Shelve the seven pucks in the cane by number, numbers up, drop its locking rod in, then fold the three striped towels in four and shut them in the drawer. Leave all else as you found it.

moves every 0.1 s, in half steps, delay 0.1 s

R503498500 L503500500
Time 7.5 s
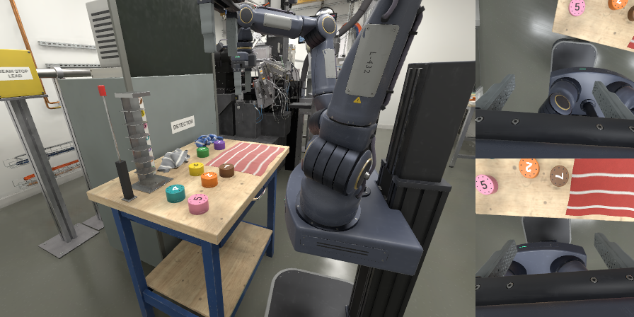C522 R505516461500600500531500595110e578465487 L493489378501600500531500595110e559462352

L493514510503502508500
L477536525511506521500
L469552534513508528500
L468556538514508532500
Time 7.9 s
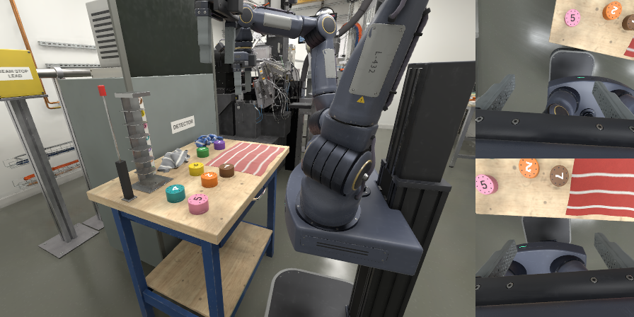C522 R505516461500600500531500595110e578465487 L488496383489599506535499594110e564462353

R501500499 L465554538514508532500
L466552537515510530500
L466552537515510530500
L468552538514508532500e530506506
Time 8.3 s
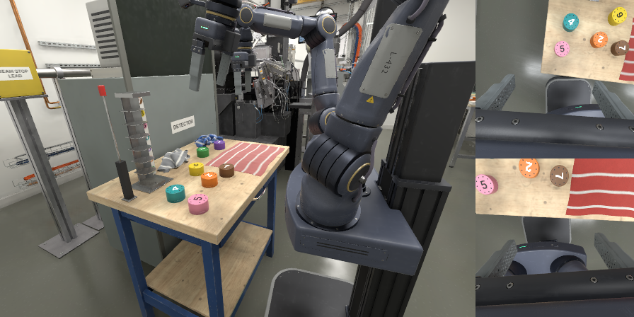C522 R505516461500600500531500595110e578465487 L480508391467593518541497591110e572464353

L466554540514508532500e523506505
L468552538515508530500
L466552540515508530500
L466550537514508532500
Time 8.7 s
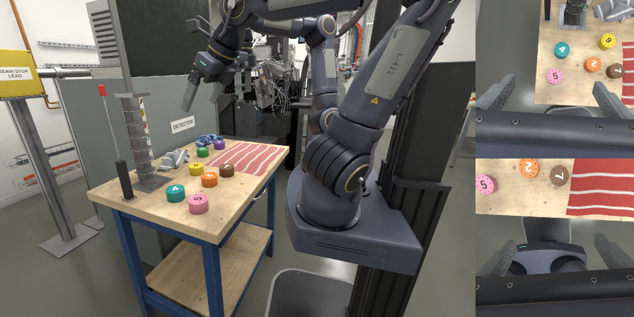C522 R505516461500600500531500595110e578465487 L474519399451583528547497588110e575465353

L466552540514510532500
L468552538515510530500
L477538528511506524500
L492516512506502511500
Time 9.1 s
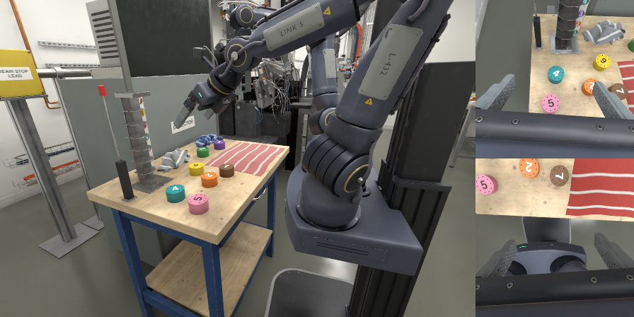C522 R504516461500600500531500595110e578465487 L466531407436565540553500585110e568464349

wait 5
L503498500
hold
hold
R500500503500502500500
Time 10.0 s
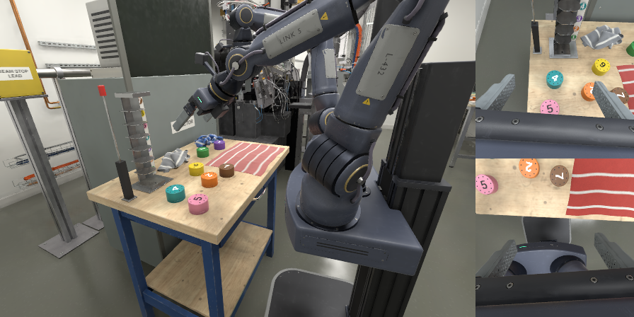C522 R505516461500600500531500595110e578465487 L466531408435564541553500585110e568464349

R489510517501516501500 L495502493501504501500
R477520531500530503500 L488504489503508503500
R473524532500536503500 L485506486503510503500
R473526532500538506500 L484508488501510501500
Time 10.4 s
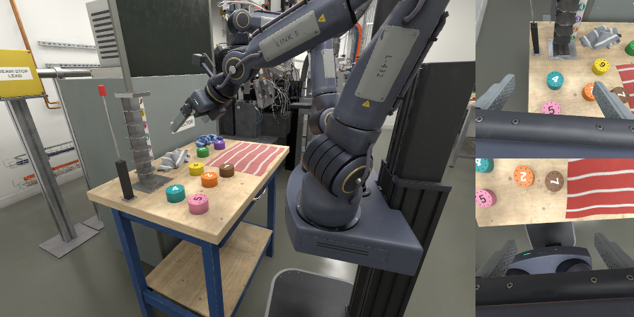C522 R501519465499600500545500589110e577465487 L464532406436563544556499583110e565464345

R476526532502536507500 L485508486501508501500
R477526531500536508497 L485506486503508503500
R480524525500536508507 L487506488503510503500
R480524522502536510500 L485508486503510503500
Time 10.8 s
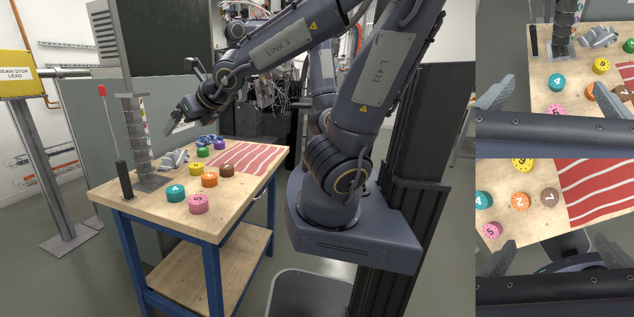C522 R495525473494600502570503571107e575466488 L460534403439561551563498578110e557465338

R481526521502534513500 L485508486503508503500
R484526521501534514500 L485506486503508503500
R485524519498534514500 L487506488501508501500
R485524516499534516500 L487508488501510501500
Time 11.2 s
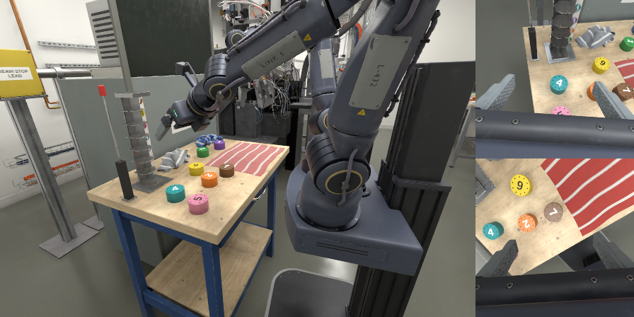C522 R491531477486599504584509553107e576466488 L457535401441559555567498574110e554466336

R486524515499534516500 L485508486503510503500
R486524512498532517497 L487506488503508503500
R488524510497532519507 L487506488503508503500
R489522509497530519500 L487506488503508503500
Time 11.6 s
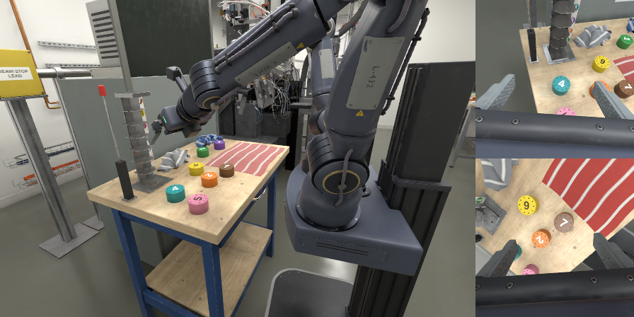C522 R487537480476597508593521530106e577466488 L453537398445558560572497569110e549466336

R490524507497530519500 L484506488503510503500
R492524509495532520500 L485506486501510501500
R492524506494530521500 L487508488501508501500
R493524505492530520500 L487506488503508503500
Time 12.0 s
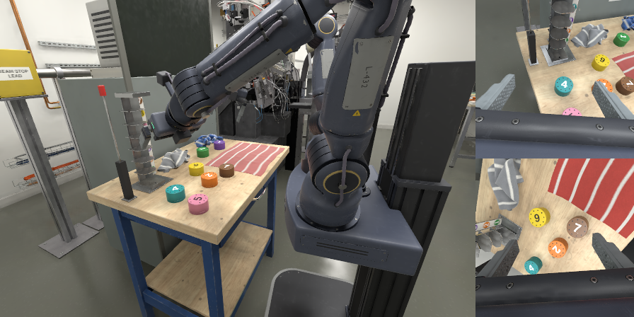C522 R484542482465593512594535506104e579465488 L449539396448556565577497564110e544466337

R493524505492530520503 L487506488503510503500
R493524502491528522500 L485506486503510503500
R496522502491528522495 L487506488503508503500
R499522501491528522494 L487506488503508503500
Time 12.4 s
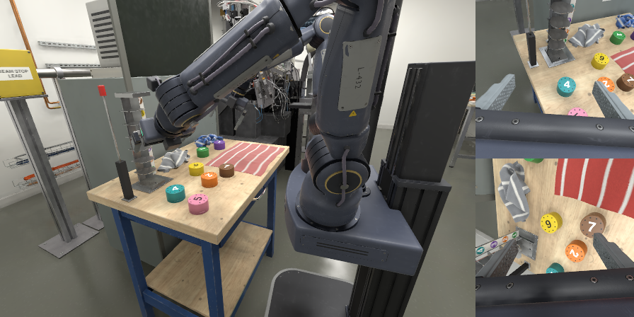C522 R482548483453587515586549484107e580465487 L446541393452553570581497558110e539466337

R497524500490526523500 L487506488503510503500
R496524499488526522500 L487508488503508503500
R499516499492518514500 L491504492501506501500
R501506499495510509500 L496502496
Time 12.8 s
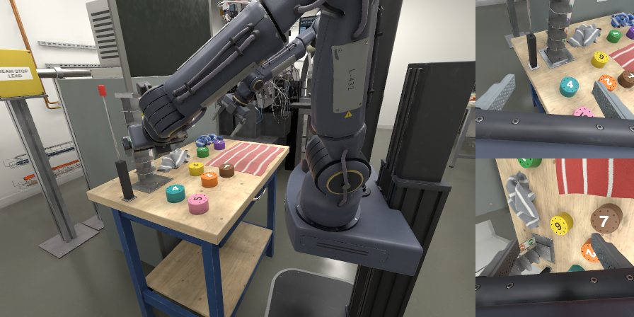C522 R481553483443580519572559464101e580465487 L443542391456551574585497553110e533467338

R501502501497506506500 L500500497
R501502501497504506500 L500500497500502500500
R503504500496504504500
R501504499496506504500 L499500499501502501500
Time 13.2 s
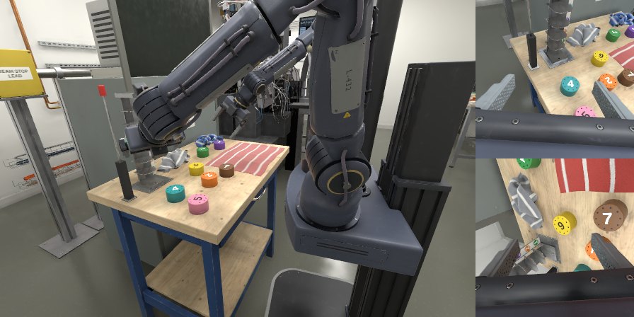C522 R481554483441578519568561459101e580465486 L442543390457551575586497551110e531468338

R501506499497506503500 L499500499
R501512496497504503500e491494478 L500500497
R501510499497504503500e493488458 L500500497500502500500
R501500499497504506503e496486448 L500500497
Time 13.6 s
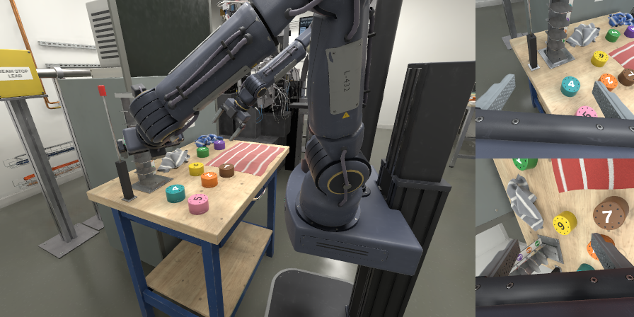C522 R481556482440577519565562455101e579464484 L441543389458550575586497551110e530468338

R504506498496506504500e492486435 L497500497501502501500
R503506500496508507500e488486416 L497500497501502501500
R500500503496508510500e491492415 L497502494500504500500
R500500503496508510503 L498502496
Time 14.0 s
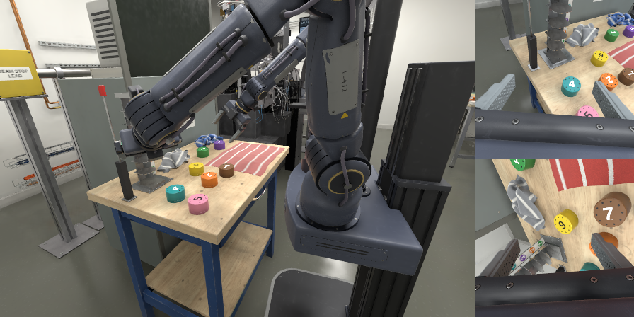C522 R481557482436574520559564450104e577461466 L440544388459550577588497548110e528469338

R501504501496508507496 L497502497501502501500
R501506501496508507500 L497500497501502501500
R503510500495510509495 L496500496501504501500
R503516497488516516500 L491504492501506501500
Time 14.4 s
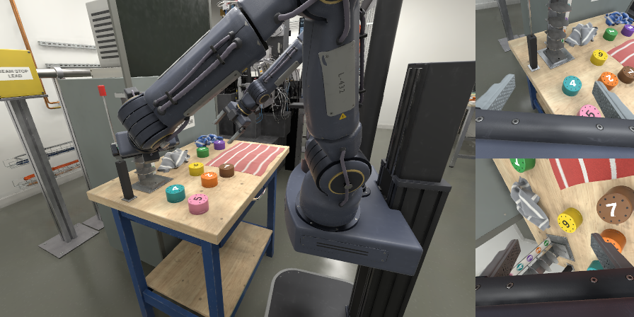C522 R481559482433571522551565444099e573462452 L439544388461549578589497546110e525470338

R501520496483520522500 L488506489501508501500
R501522496484522523500 L487506488503510503500
R503524494481522523500 L487506488503510503500
R503524494480520522503 L487506488503508503500
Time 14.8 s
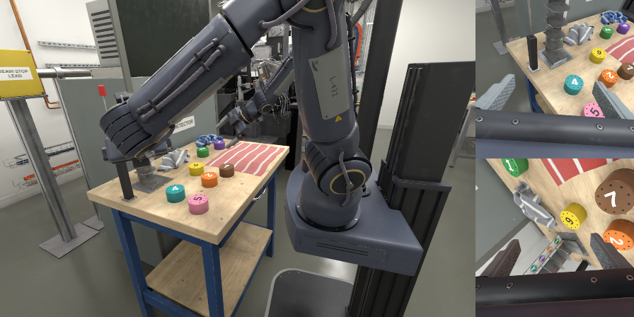C522 R481563481427563524533564431099e566466436 L436546385465547581591497541110e521471337

R505524494478520524500 L487506488503508503500
R505524494478520524500 L487506491501510501500
R507526493477518522494 L485506489501510501500
R507526493475518521500e456508522 L487506488503508503500
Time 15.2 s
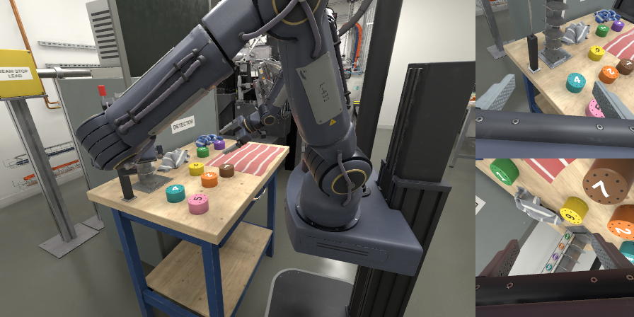C522 R481569479420554526510556418102e556472429 L432547383470545584594498534110e515475337

R508524494475518521500e455506534 L488506489503508503500
R507524493474516520504e451508545 L488506489503508503500
R508526491474516520500e449510556 L487506488503510503500
R508526491472516518500e446512570 L485506489503510503500
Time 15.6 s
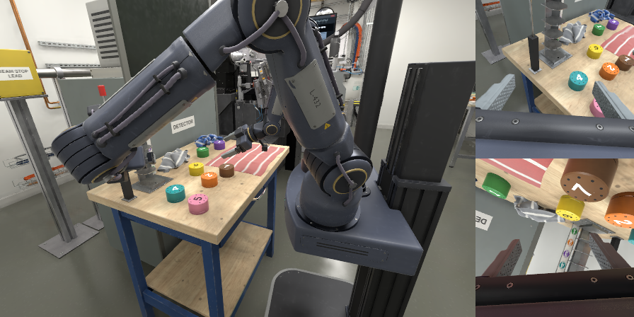C522 R482574477416547528492539408096e546473435 L429549380475543587596499528110e509478336

R508526491471516517500e444516584 L485506489501508501500
R508526491470516515500e446522594 L488506489503508500500
R511528491470514515503e446532603 L488506489504510501500
R511528491468514514500e448540610 L487506488503510503500
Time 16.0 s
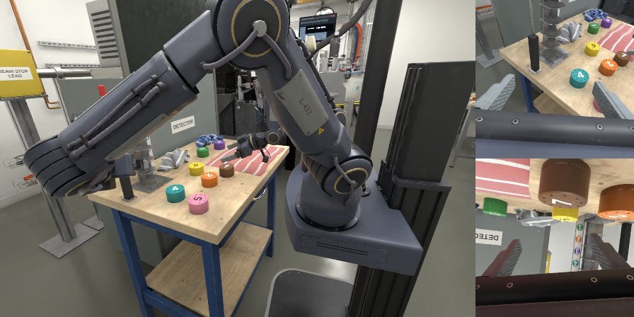C522 R484580475414542529476516404096e534477452 L426551377481541589598499521110e503483335

R510522493474512511500e460540594 L490506491503506503500
R504510496486506506500e478524553 L496502496501504501500
R503502497496500502503e494508516
R501498499499498501494e500500503 L503496500
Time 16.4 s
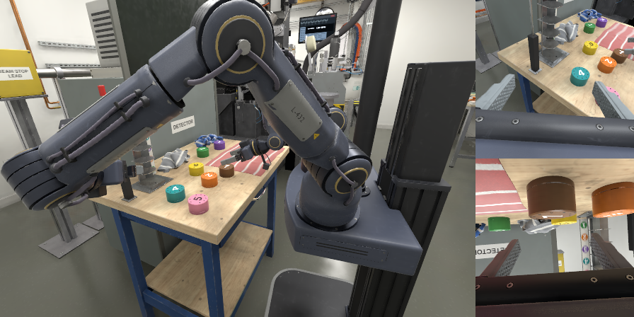C522 R485584474413541529468500405099e526484471 L423552375485539591599500516110e498488334

hold
R503500503500500500500
hold
hold
hold
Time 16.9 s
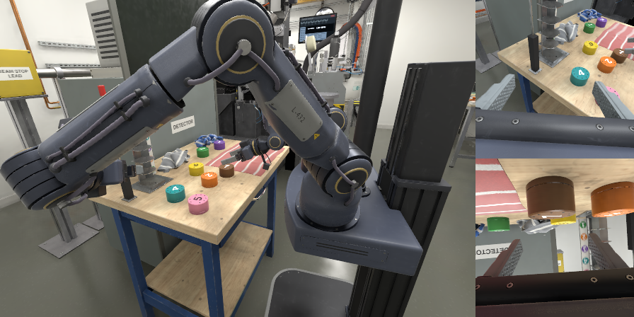C522 R485584474413541529469500405093e526484471 L423552375485539591599500517110e498488334

hold
hold
R504498501 L503496503
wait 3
R497524503e471530511
R490550505e446562529 L504498501
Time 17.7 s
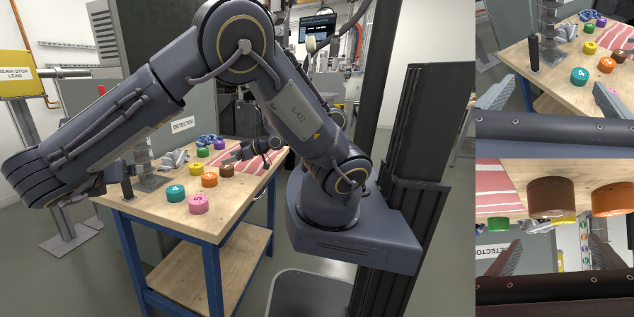C522 R485585474413540529469500405093e524486472 L423552375485539591599500517110e498488334

R489558506e445576545
R493554505e457576553
R499544501e469564548
R501532501e480550539 Le496498507
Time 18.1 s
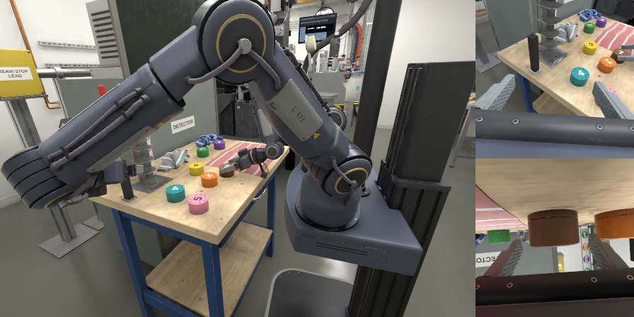C522 R483597475413541529468500405093e514502482 L424552375485539591599500517110e499488334

R501516501e491526524
hold
hold
hold
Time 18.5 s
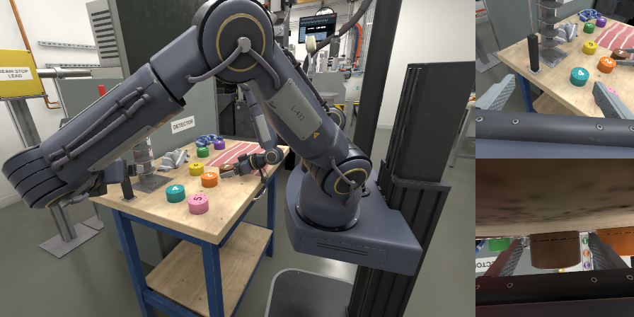C522 R483600475413541529468500405093e513506485 L424552375485539591599500517110e498487335

R503498500500500500494
hold
hold
R501500501500500500494
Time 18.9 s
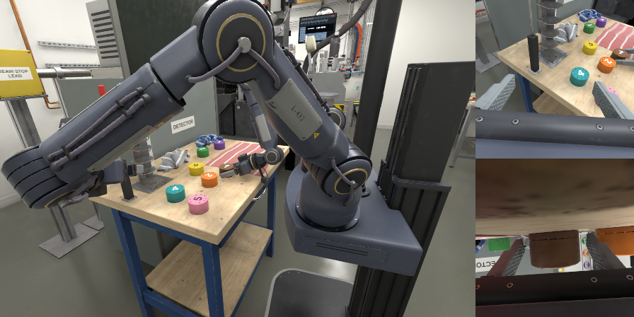C522 R483600474413541529469500405087e513506484 L424552375485539591599500517110e498487334

hold
R501500501500500500494
hold
R501498501500500500494
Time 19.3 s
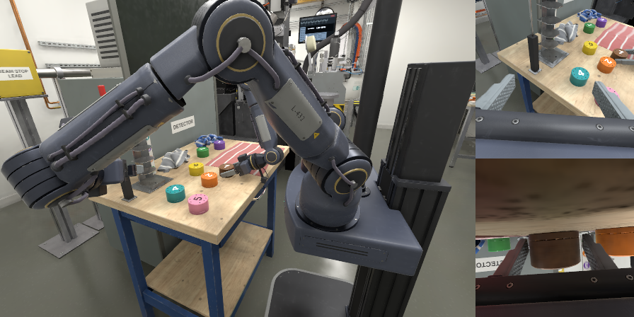C522 R483600475413541529469500405076e513506484 L424552375485539591599500517110e498487334

hold
R503498500500500500494
hold
R503500500500500500494
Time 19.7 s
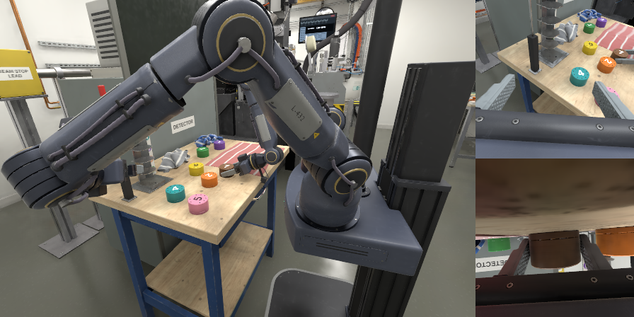C522 R483600474413541529468500405066e513506484 L424552375485539591599500517110e498487334

hold
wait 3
R500472503e524476527
R497444503e550454552
R493430499e561440546
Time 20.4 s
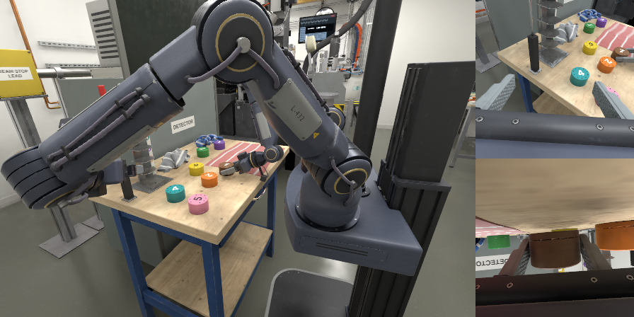C522 R482596475414541529468500405066e515504487 L423552375485539591599500517110e498487334

R487428493e564432518
R477430487e559430492
R466430477500502503500e554436479
R461432472499504501500e547450475
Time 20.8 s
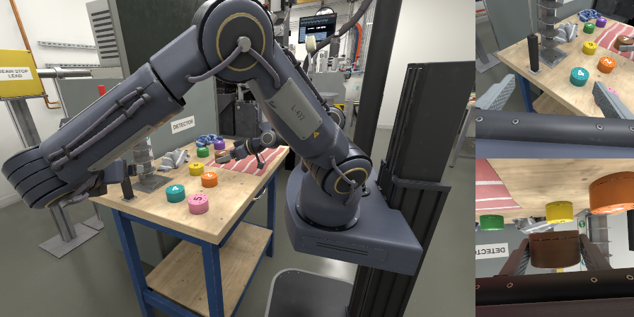C522 R478581473414541529468500405066e528489491 L424552375485539591599500517110e498487334

R456432468500504500500
R453432468500504500500
R453434468499504501500
R455434467499504501500
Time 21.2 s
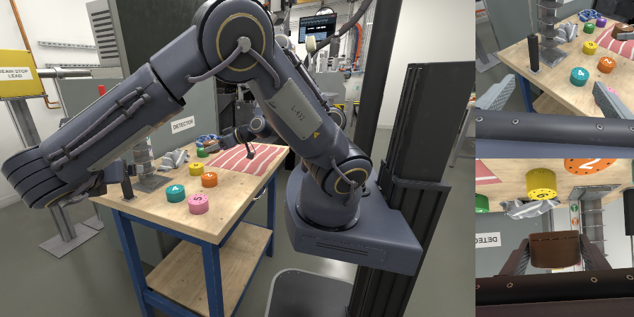C522 R468567466415541532465500406066e538479486 L424552375485539591599500517110e498487334

R455434467501504501500e520478472
R456436468501504501500e516482471
R455434469
R455434469499504501500
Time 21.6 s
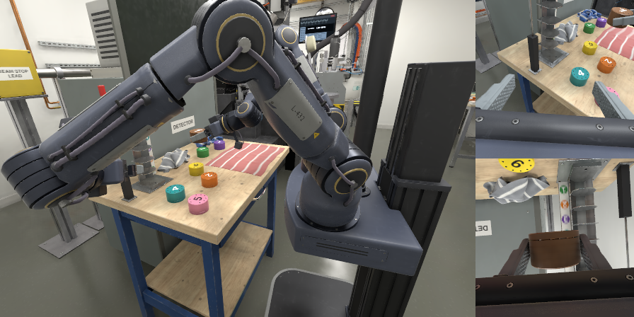C522 R456551457415541535462500407066e543474480 L424552375485539591599500517110e498487334

R453434468
R455434467500504500500
R456434468
R456434468501504501500
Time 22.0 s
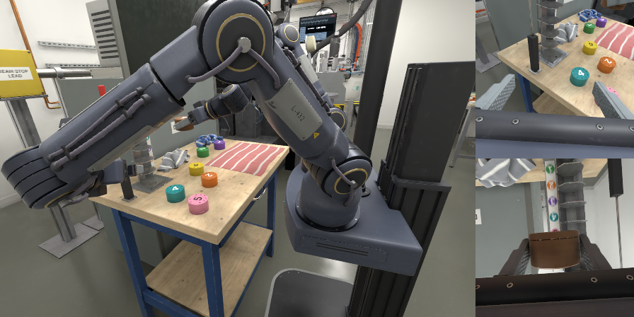C522 R446539451417541537459500409066e543473477 L424552375485539591599500517110e498487334

R455436469500504503500
R454440474499504501500
R454446482
R456464495
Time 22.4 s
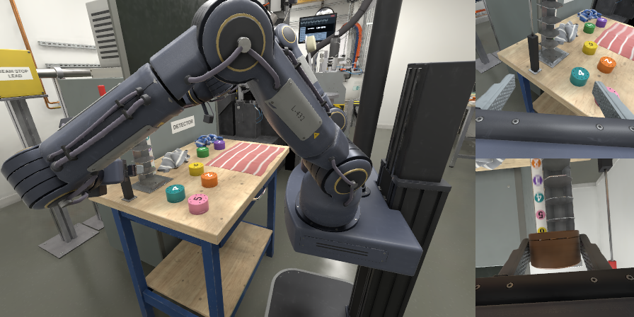C522 R434525444418541540456500410066e538475471 L424552375485539591599500517110e498487334

R455480508
R460492517
R465496520
R481496512
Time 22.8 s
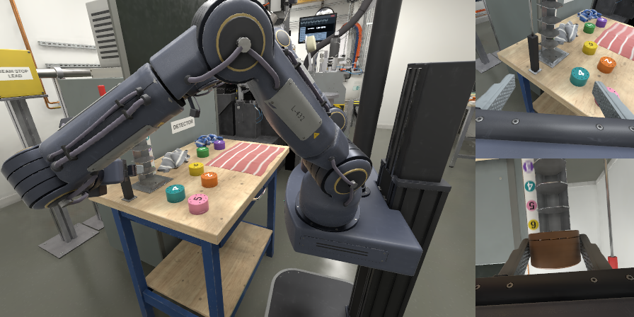C522 R426522446418541540457500410066e534478470 L424552375485539591599500517110e498487335

hold
R504498501
hold
R500498503500502500500
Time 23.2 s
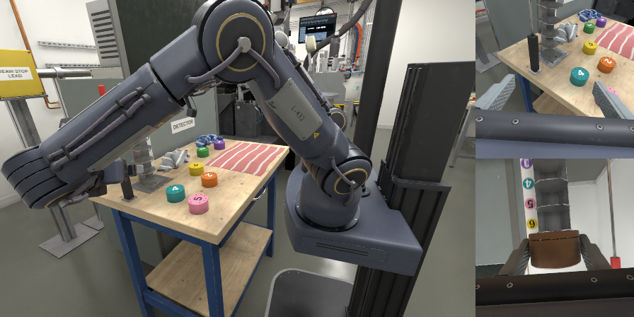C522 R424522447418541539457500410066e533479470 L424552375485539591599500517110e498487334

R490498507
R479498514
R475498518
R474498517
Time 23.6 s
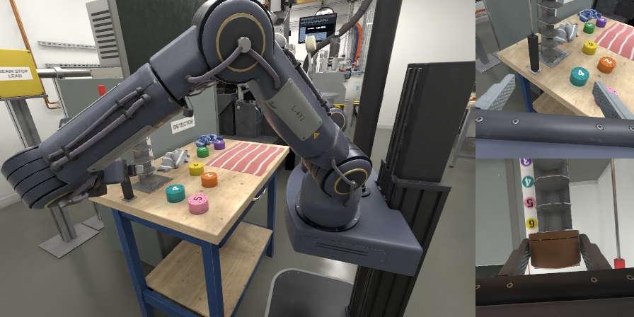C522 R420522449418541540456500410066e531480470 L424552375485539591599500517110e498487334

R475496515501500501500
R474496517
R474498517
R474498517
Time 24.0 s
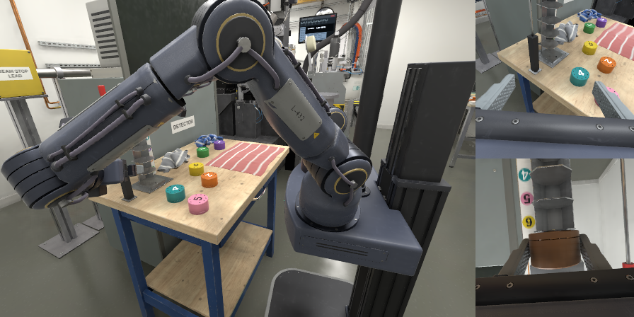C522 R414523452418541541456500410066e528483470 L424552375485539591599500517110e498487334

R474496517
R475498515
R484500512
R492504506
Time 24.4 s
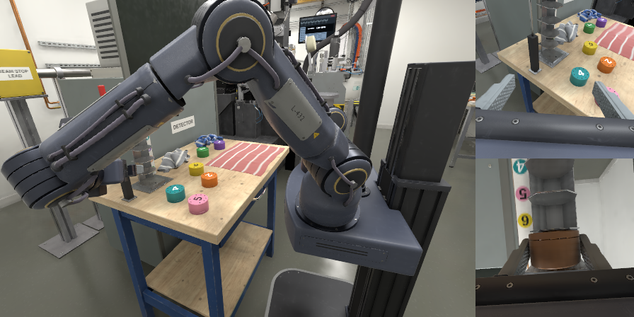C522 R408523455418541541456500410066e524486470 L424552375485539591599500517110e499487334

hold
hold
hold
R503500503500502500514
R503500503500502500508
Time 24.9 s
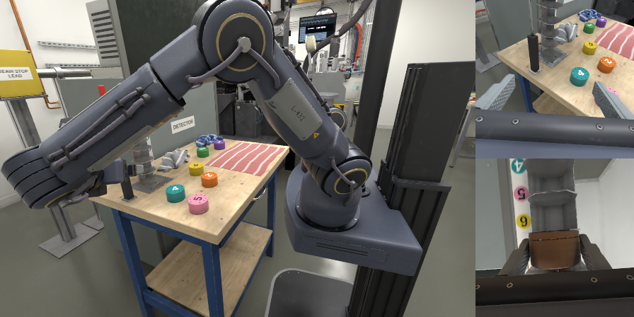C522 R407523456418540541455500411066e523487469 L424552375485539591599500517110e498487334

hold
hold
hold
hold
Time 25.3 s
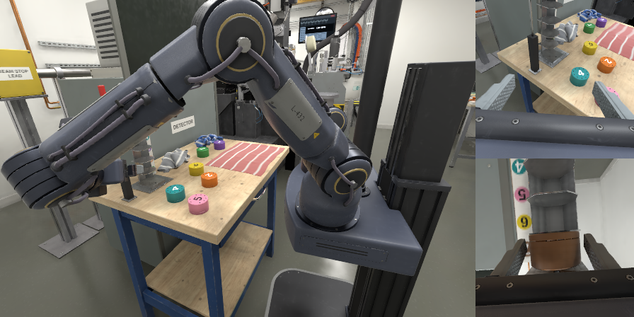C522 R407523456418540541455500411074e523487469 L424552375485539591599500517110e498487334

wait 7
R504496501
hold
R504498501
hold
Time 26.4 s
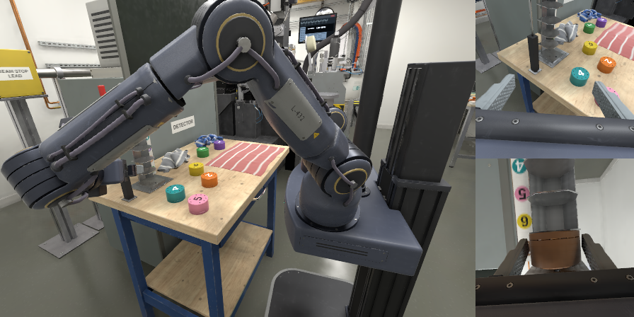C522 R407523456418540541455500411074e523487469 L424552375485539591599500517110e498487334

R506498500
R521498492500498500500
R539498484
R547496481
